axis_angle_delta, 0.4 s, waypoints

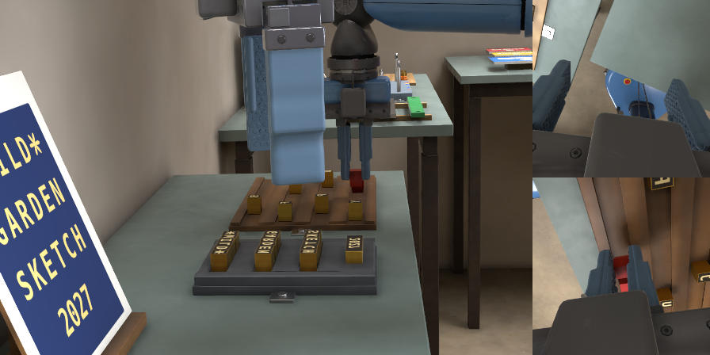R 355 -353 871, 0 0 -100, 97 -26 0, 16. L 550 265 1028, 0 0 -100, 0 -100 0, 94. Base. Camera 630 780 1125, -13 -97 -22, -99 14 -5

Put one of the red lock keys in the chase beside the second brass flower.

right position: 4.3 5.5 2.6; rotation: 0.56 0.78 -0.29 0.1; gripper: 0.0
left position: 0.0 0.0 0.0
